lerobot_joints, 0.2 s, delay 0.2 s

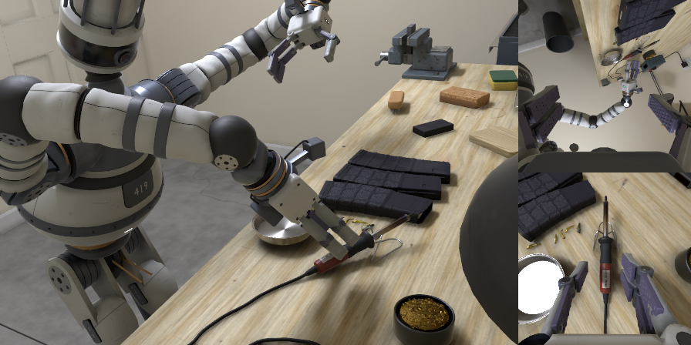R joints 151 25 37 78 -18 -42 137, 569 -103 63, 34 51 -79, 83 -56 0, 50. L joints 152 79 79 100 -31 -79 113, 359 239 207, 19 -83 -52, 94 1 33, 120. Torso joints 400. Camera 853 -731 499, -48 76 -43, 86 50 -9
{"right_j1.pos": 151.3, "right_j2.pos": 24.5, "right_j3.pos": 36.8, "right_j4.pos": 78.0, "right_j5.pos": -18.1, "right_j6.pos": -42.5, "right_j7.pos": 137.3, "right_grip.pos": 42, "left_j1.pos": 152.3, "left_j2.pos": 78.9, "left_j3.pos": 79.2, "left_j4.pos": 100.0, "left_j5.pos": -31.1, "left_j6.pos": -79.4, "left_j7.pos": 112.9, "left_grip.pos": 100, "t1.pos": 400.3}

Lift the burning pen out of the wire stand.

{"right_j1.pos": 145.2, "right_j2.pos": 22.1, "right_j3.pos": 39.2, "right_j4.pos": 75.1, "right_j5.pos": -20.3, "right_j6.pos": -39.5, "right_j7.pos": 138.3, "right_grip.pos": 42, "left_j1.pos": 152.0, "left_j2.pos": 78.9, "left_j3.pos": 79.0, "left_j4.pos": 100.0, "left_j5.pos": -31.0, "left_j6.pos": -79.2, "left_j7.pos": 112.6, "left_grip.pos": 100, "t1.pos": 401.5}
